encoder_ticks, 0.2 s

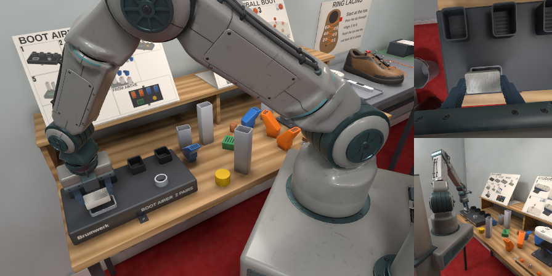R joints -41 44 -25 102 16 29 42, 589 191 102, 18 -11 -98, -53 -85 0, 59. Torso joints 576. Base. Camera 80 495 603, 41 -72 -56, -88 -46 -5
1580,2554,1763,3212,2235,2379,2523,59,576,0,0,2048

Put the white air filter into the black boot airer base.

1583,2556,1766,3217,2237,2372,2520,46,576,0,0,2048
